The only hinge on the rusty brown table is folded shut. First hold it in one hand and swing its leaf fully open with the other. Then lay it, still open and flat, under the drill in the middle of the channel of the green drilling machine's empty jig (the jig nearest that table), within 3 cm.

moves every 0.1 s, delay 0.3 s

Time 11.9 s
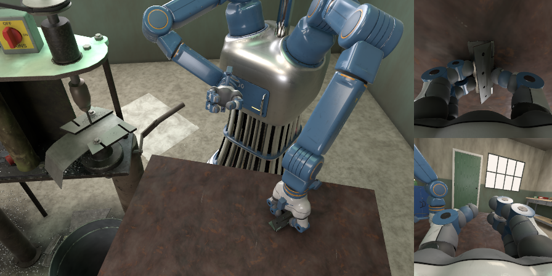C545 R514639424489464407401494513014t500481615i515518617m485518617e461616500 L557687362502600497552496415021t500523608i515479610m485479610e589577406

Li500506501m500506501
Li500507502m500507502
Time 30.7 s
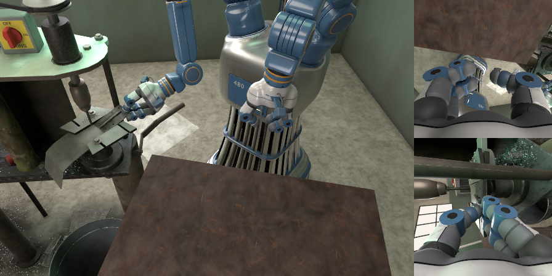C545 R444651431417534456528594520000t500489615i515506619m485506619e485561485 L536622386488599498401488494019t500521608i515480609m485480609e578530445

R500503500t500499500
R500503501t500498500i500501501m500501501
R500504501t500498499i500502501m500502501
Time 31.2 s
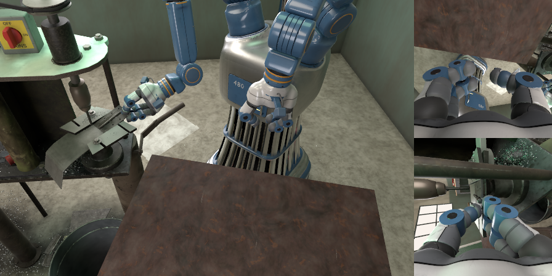C545 R444652431417534455528594520000t500487616i515507619m485508619e484562484 L536622386488599498401488494019t500521608i515480609m485480609e578530445

R501502501t500488500i500519494m500514497
R501501501t500492501i500514496m500513499
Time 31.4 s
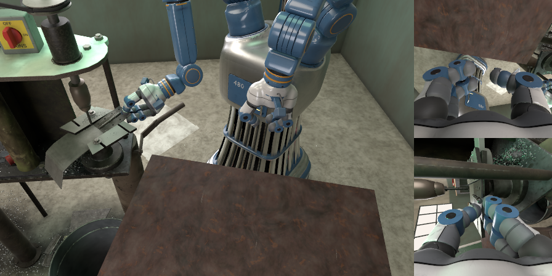C545 R444653431417534455528594520000t500486616i515509620m485509620e484563484 L536622386488599498401488494019t500521608i515480609m485480609e578530445

Ri500514497m500509500
Ri500505500
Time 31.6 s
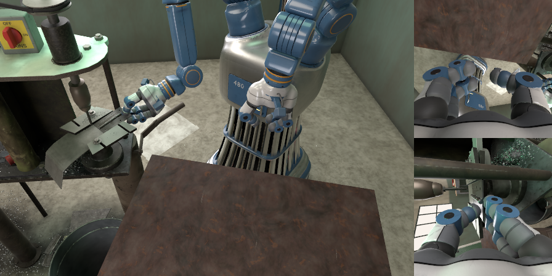C545 R444654431417534455528594520001t500485615i515509620m485509620e484563484 L536622386488599498401488494019t500521608i515480609m485480609e578530445

Ri500501501m500502500
R501500502501500499500i500498502
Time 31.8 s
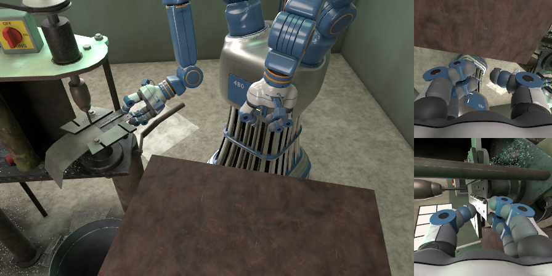C545 R444654432417534455528594520019t500477615i515519616m485518617e484563484 L536622386488599498401488494019t500521608i515480609m485480609e578530445

R507499511502498496500
R513498521502496493500e485486522
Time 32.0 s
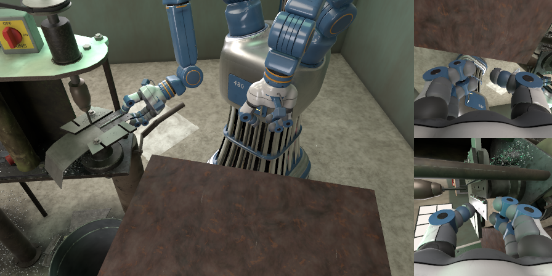C545 R444654432417534455528594520024t500476616i515524615m485522617e484563484 L536622386488599498401488494019t500521608i515480609m485480609e578530445

R511501523502495491500e480488526
R506506519502495491500e482494523
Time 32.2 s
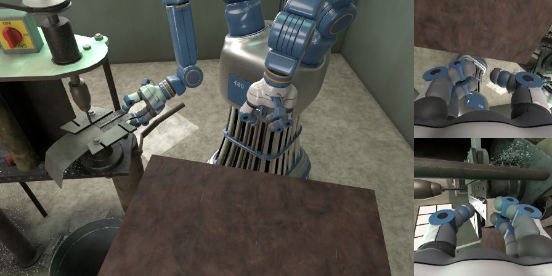C545 R444654432417535456529594520025t500476616i515524617m485522618e484563484 L536622386488599498401488494019t500521608i515480609m485480609e578530445

R502508512e485501515
R498508505e488507507
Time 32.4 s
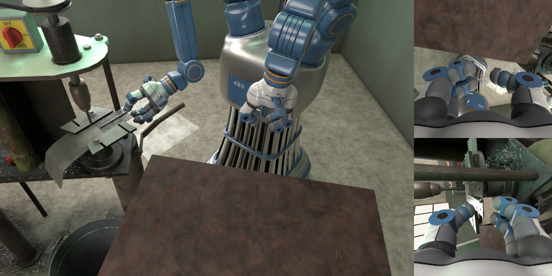C545 R447654436421540454533592523024t500476616i515523617m485522618e481560488 L536622386488599498401488494019t500521608i515480609m485480609e578530445

R494505498
R493502492
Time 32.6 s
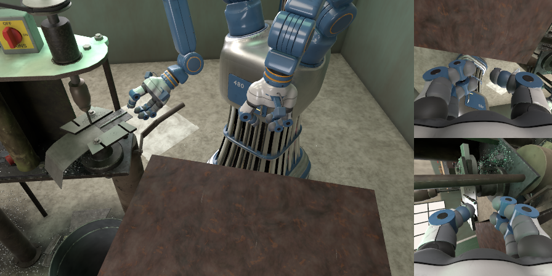C545 R448655440425546452538589525024t500476616i515523617m485522618e477558493 L536622386488599498401488494019t500521608i515480609m485480609e578530445

R492500489
R490499488
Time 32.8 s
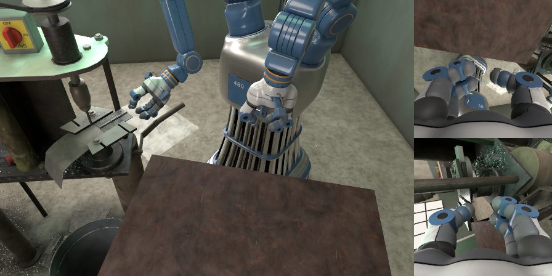C545 R448656442426547451539588526024t500476616i515523617m485522618e475560495 L536622386488599498401488494019t500521608i515480609m485480609e578530445

R489499487
R489500487
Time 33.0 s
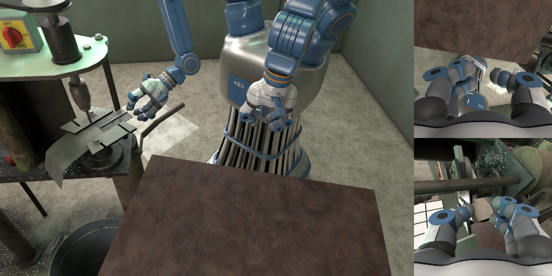C545 R446657440426547451539588526024t500476616i515522617m485522618e474561495 L536622386488599498401488494019t500521608i515480609m485480609e578530445

R490500488
R492500490
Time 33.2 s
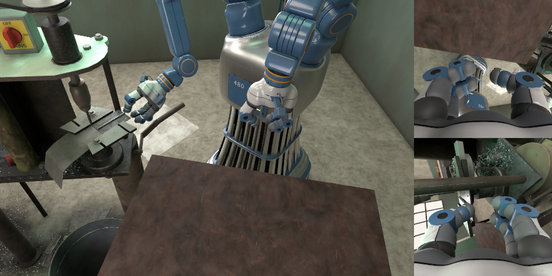C545 R444657437426547451539588526024t500476616i515522617m485522618e474562494 L536622386488599498401488494019t500521608i515480609m485480609e578530445

R494500493
R496499496
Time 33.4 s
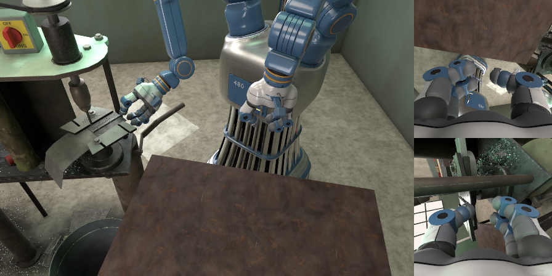C545 R442657434426547451539588526024t500476616i515522617m485522618e474562494 L536622386488599498401488494019t500521608i515480609m485480609e578530445

hold
hold
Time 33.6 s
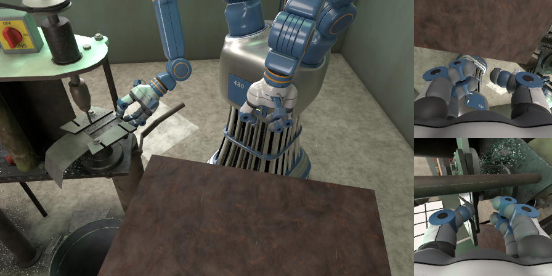C545 R440657433426547451539589526024t500476616i515522617m485522618e474563494 L536622386488599498401488494019t500521608i515480609m485480609e578530445

hold
R505497504t500495500i500505500m500505500
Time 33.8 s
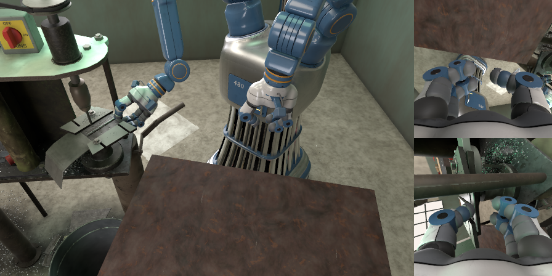C545 R439657431426547451539588526024t500476616i515522617m485522618e474564493 L536622386488599498401488494019t500521608i515480609m485480609e578530445

R512494508t500490500i500511500m500511500
R522489511i500510500m500510500
